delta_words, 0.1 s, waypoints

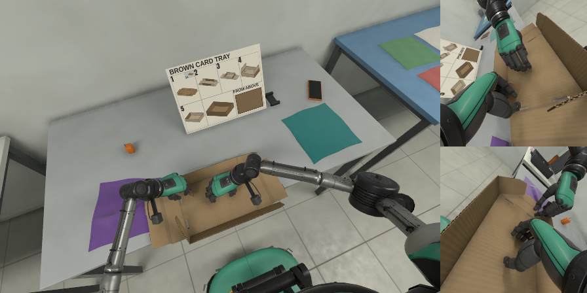R -20 784 241, -1 100 0, -97 -1 -24, 54, tips 15 14 124, 21 83 125, 4 83 125, -12 81 122, -27 83 109. L -172 749 238, 0 100 0, -83 0 -55, 4, tips 15 -34 124, 15 -61 126, 6 -44 74, -10 -40 66, -22 -39 60. Base. Camera 1601, -3 86 51, 100 4 0

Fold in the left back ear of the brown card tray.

R right 2 down 13 tipright 1 close 15t500508500i500497500m500493500r500500499l500500499 L left 27 up 6 near 12 tipaway 0 close 1i500501500m500500500r499500500l501500500 B500500500
